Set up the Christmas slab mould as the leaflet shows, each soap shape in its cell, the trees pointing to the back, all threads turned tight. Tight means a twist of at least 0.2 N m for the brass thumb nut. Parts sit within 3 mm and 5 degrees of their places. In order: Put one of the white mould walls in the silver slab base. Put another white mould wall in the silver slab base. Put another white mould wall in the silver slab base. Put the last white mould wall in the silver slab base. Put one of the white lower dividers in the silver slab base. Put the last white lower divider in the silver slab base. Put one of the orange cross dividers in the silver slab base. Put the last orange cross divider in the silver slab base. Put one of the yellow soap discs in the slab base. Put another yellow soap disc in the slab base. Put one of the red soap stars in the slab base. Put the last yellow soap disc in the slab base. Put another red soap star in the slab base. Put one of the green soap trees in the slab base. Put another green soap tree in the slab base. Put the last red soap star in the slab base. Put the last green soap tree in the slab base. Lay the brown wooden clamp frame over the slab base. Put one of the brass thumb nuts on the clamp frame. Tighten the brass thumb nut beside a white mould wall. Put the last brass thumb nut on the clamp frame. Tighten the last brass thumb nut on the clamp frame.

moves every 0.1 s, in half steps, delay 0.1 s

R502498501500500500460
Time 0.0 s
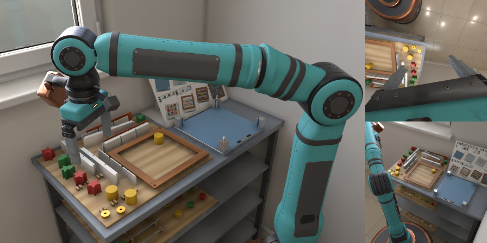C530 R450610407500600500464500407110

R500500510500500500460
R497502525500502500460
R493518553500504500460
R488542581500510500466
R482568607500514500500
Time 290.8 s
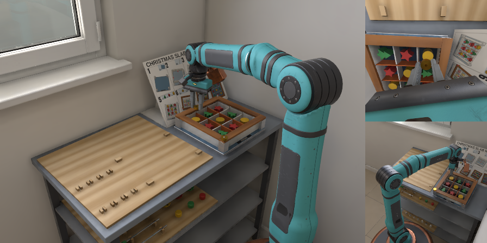C530 R517660555500600499414500551025

R579490642501526498500
R578494644501524498500
R578500641501522498500
R571510629501518498500
R563520609501514498500
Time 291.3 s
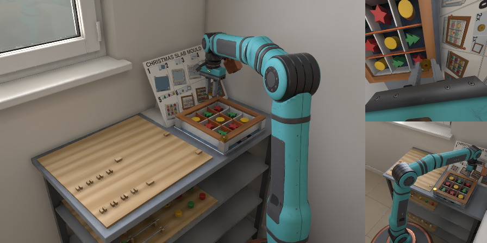C530 R533659585500600499425501566025

R544528577503510499500
R528530548
R512522521
hold
hold
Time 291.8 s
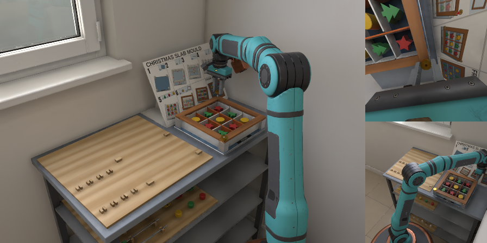C530 R541664599500600499429501570025

hold
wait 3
R499496494
hold
hold
hold
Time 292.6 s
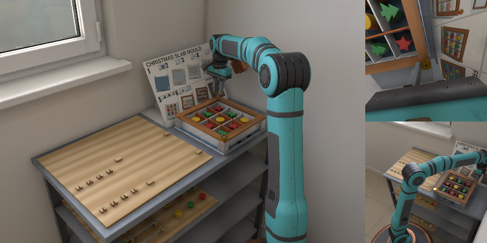C530 R541665599500600500429500570025

hold
R501498498
R503500499
hold
R504502498
R502502497
R501504496
R499506497
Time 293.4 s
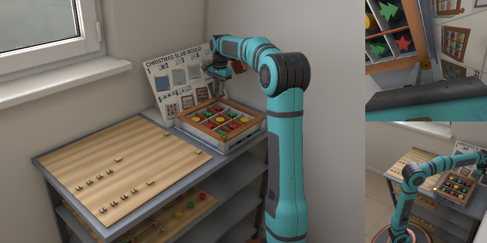C530 R541665599500600500429501570025

R501508498
R501510498
R501510498
R501508498
hold
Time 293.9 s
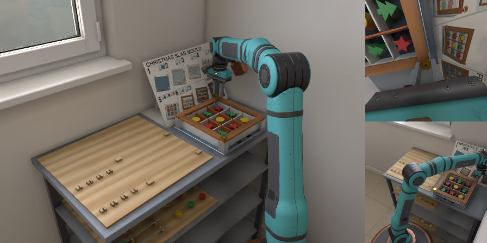C530 R541668599500600500429501570025

hold
hold
R501500498500542500500
R501500498500584500500
R501500498500618500500
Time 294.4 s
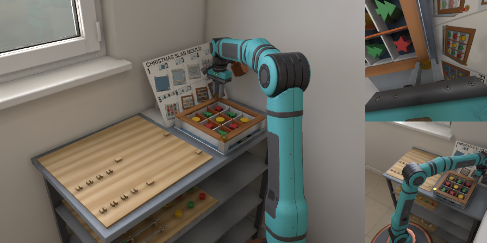C530 R541668599500600499432501573025

R501500498500626500500
R501500498500628500500
R501500498500628500500
R501500498500628500500
R501500498500628500500
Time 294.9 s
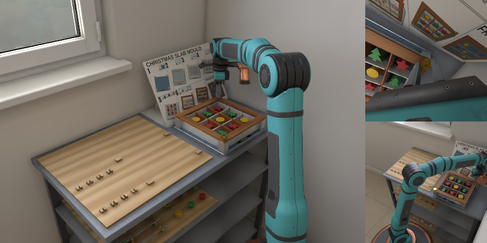C530 R541668598500600499515501599025

R501500498500628500500
R501500498500620500500
R501500498500586500500
R501502498500538500510
R501502498500474500509
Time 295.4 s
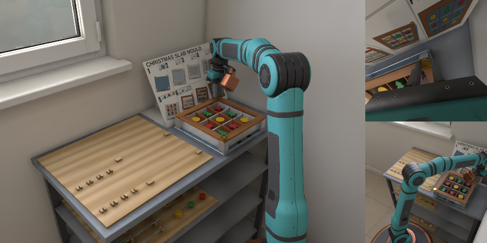C530 R541669598500600500586500552025

R500500500500420500500
R501496498500388500500
R499494497500376500500
R501496498500374500500
R499496497502372501500
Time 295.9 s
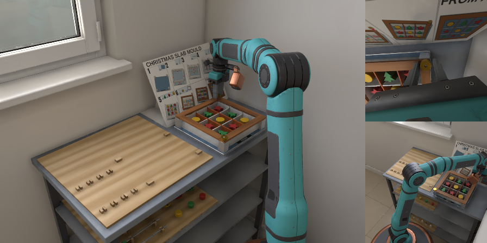C530 R541669599500600499551501586034

R501498498502374501500
R502498497502374501500
R502498497501374498500
R501496498501374498500
R499496497502374501500
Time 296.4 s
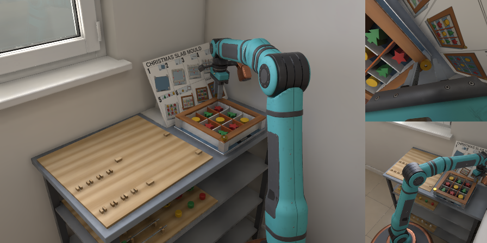C530 R541669599500600499460501592034

R501496498502382501500
R502498497502416501500
R502496497500462500482
R501496498500528500500
R501496498500580500500
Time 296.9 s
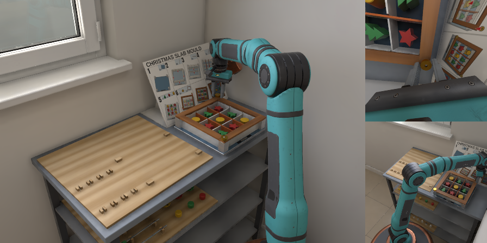C530 R541669599501600500409501541025

R501496498500614500500
R501496498500626500500
R501496498500628500500
R501496498500628500500
R501496498500626500500
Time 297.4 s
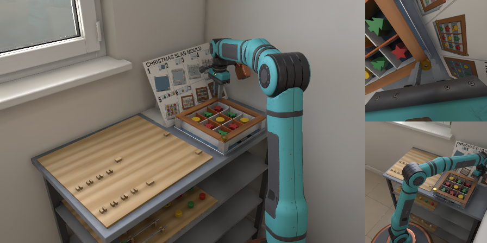C530 R541669598500600499460501592025

R501496498500626500500
R501496498500626500500
R501496498500626500500
R501496498500626500500
R501496498500620500500
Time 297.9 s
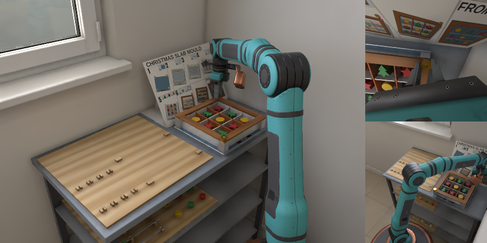C530 R541669598500600500550500586025

R501496498500584500500
R501496498500544500500
hold
hold
hold
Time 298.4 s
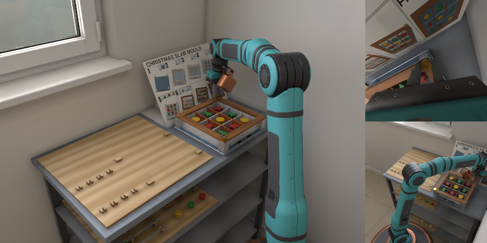C530 R541669598500600500589500546025

R501496498500458500510
R501496498500416500509
R501498498500382500500
R501498498500376500500
R501498498500374500500
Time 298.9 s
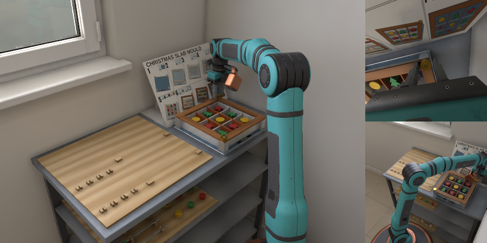C530 R541669599500600499566501575035

R501496498500374500500
R499496497502374501500
R499496497502374501500
R499496497502374501500
R502498497501374498500
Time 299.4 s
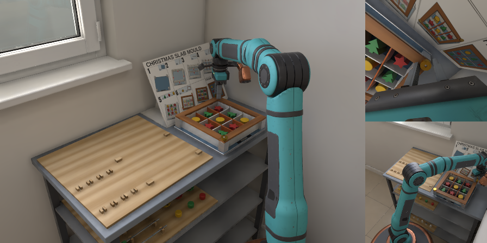C530 R541669599500600499478501598034

R502498497501374498500
R502498497502382501500
R501496498502416501500
R501496498502462501482
R501496498500528500500
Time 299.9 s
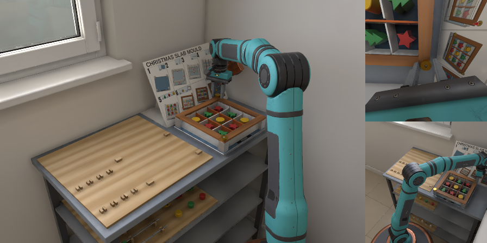C530 R541669598500600500411501545034

R501496498500580500500
R501498498500614500500
R501498498500626500500
R501498498500628500500
R501498498500628500500
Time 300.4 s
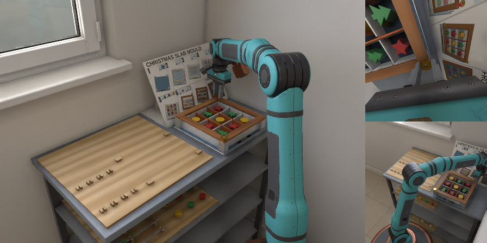C530 R541669599500600500443500582025

R499498497500626500500
R499498497500626500500
R499498497500626500500
R501498498500626500500
R501498498500626500500
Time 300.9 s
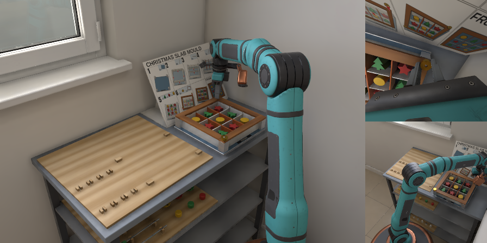C530 R541669598500600500534500594025

R501498498500618500500
R501498498500584500500
R501498498499538502510
R501498498499472502509
R501496498501420503500
